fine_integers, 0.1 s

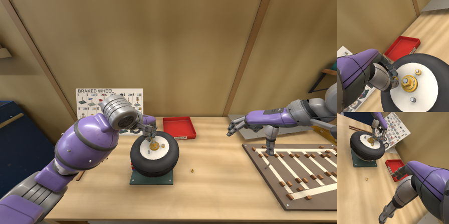R 416 -266 1070, 0 0 -100, 70 71 0, 96, tips 15 -12 123, 23 106 124, 6 106 125, -10 40 66. L 495 78 1002, 0 0 -100, -95 33 0, 6, tips 16 -38 123, 24 -61 125, 6 -57 125, -10 -43 55. Base. Head 0 34. Camera 164 0 1360, 83 0 -56, 0 -100 0
41611,-26560,106970,11962,29017,-2,9600,1528,-1220,12288,2350,10605,12412,622,10638,12549,-972,4047,6597,49540,7837,100192,-18230,25566,27,589,1616,-3832,12310,2358,-6135,12506,597,-5708,12474,-1016,-4310,5543,0,0,0,12,6004

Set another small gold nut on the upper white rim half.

41613,-26561,106969,11962,29017,-3,9600,1499,-1198,12280,2343,10626,12452,673,10684,12530,-970,4048,6588,49539,7838,99592,-18231,25569,36,0,1702,-4407,12121,2323,-5791,12391,596,-5614,12364,-1012,-4241,5598,-22,-14,0,8,6003
